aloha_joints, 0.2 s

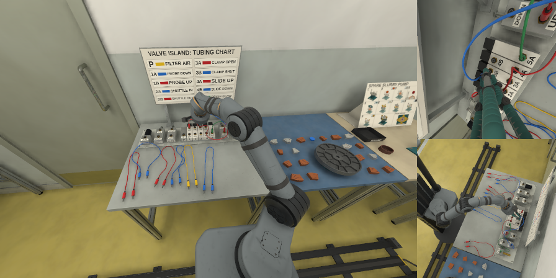R joints 40 -74 43 63 -39 53 62, 731 154 90, 58 2 -81, -40 -86 -31, 14. Torso joints 595. Base. Head -5 44. Camera 22 162 633, 72 -6 -69, -9 -100 0
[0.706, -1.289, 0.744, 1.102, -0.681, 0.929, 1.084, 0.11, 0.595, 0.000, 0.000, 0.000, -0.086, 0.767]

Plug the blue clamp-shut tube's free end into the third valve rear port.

[0.713, -1.296, 0.753, 1.106, -0.683, 0.915, 1.097, 0.00, 0.595, 0.000, 0.000, 0.000, -0.086, 0.767]
